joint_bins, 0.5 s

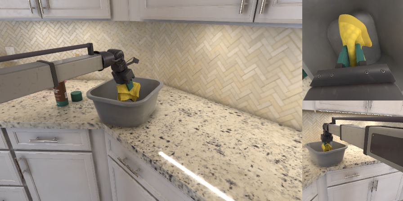R joints -13 179 186 0 -65 0, 872 189 1067, 42 9 -90, 22 -97 0, 19. Torso joints 763. Camera 323 -572 1413, 62 66 -42, 73 -68 0

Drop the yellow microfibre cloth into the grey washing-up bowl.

128 128 128 128 128 128 28 121
